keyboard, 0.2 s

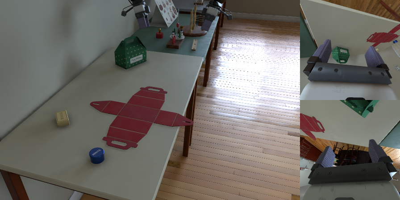R -32 430 1433, 26 91 -32, 15 29 94, 94. L 291 430 1379, -34 91 -23, -16 -29 -94, 94. Base. Camera 1452, 0 54 84, 100 0 0

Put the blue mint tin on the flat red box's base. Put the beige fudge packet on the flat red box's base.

B 22 0 -0.5
